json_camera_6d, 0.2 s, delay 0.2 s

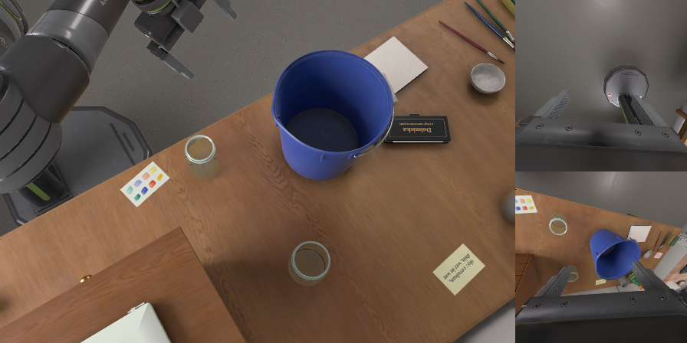R -82 -212 788, 43 29 85, 59 -81 -2, 110. L -517 -717 1054, -1 37 93, 53 79 -31, 110. Camera 1053, 1 -37 -93
{"right": {"position": [-0.082, -0.212, 0.788], "rotation": [-0.685, -0.512, 0.519, 0.589, -0.808, -0.020], "gripper": 0.110}, "left": {"position": [-0.517, -0.717, 1.054], "rotation": [0.851, -0.484, 0.205, 0.525, 0.793, -0.309], "gripper": 0.110}}

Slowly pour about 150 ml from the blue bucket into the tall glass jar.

{"right": {"position": [-0.044, -0.219, 0.772], "rotation": [-0.518, -0.713, 0.472, 0.717, -0.663, -0.215], "gripper": 0.110}, "left": {"position": [-0.517, -0.716, 1.054], "rotation": [0.851, -0.484, 0.204, 0.525, 0.793, -0.309], "gripper": 0.110}}
